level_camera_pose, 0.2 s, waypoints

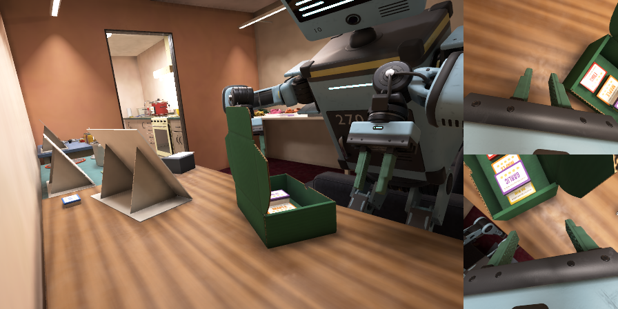R 35 189 845, -1 91 -42, -100 0 1, 83. L 243 188 480, -39 87 -31, -62 1 79, 30. Base. Camera 321, -2 21 98, 99 11 0
R509547461499591458400500501083 L561547370461587469438501579030 B500500500

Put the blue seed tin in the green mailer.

R507547466497588453400499504083
